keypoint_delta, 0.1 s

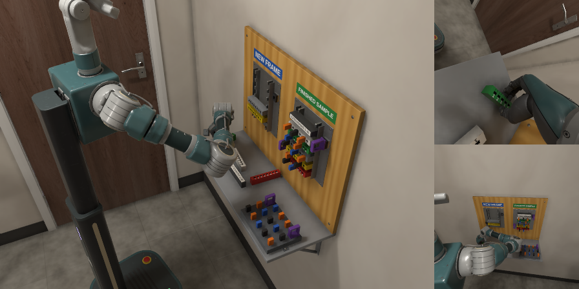R -4 1046 1361, 41 91 8, -66 24 71, 16, tips 15 31 124, 23 62 125, 6 62 125, -10 40 60, -21 39 54. Base. Camera 1974, -2 62 79, 100 3 0

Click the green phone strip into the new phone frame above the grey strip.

R499495500492502511511495490t501511497i499494498m500494497r500501497l500501498
